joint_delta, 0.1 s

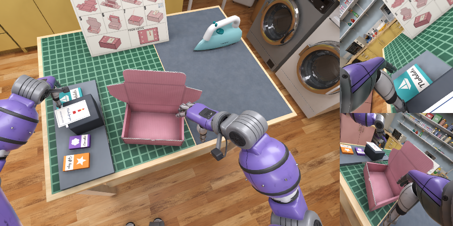R joints 32 58 2 127 71 -77 -1, 430 -254 161, 7 6 -100, 82 57 9, 96, tips 15 -12 123, 21 106 124, 4 106 125, -13 107 121. L joints 75 30 -45 74 24 -77 42, 654 246 62, -3 9 -100, -96 -27 0, 96, tips 15 12 123, 24 -104 125, 6 -107 125, -10 -40 66. Torso joints 465. Base. Camera 222 -121 719, 43 -11 -90, -13 -99 6

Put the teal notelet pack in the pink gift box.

Rt500500500i500500500m500500500r500499500 L485493497481489528504491t500488502i500507501m500507500r500499499 B500500500
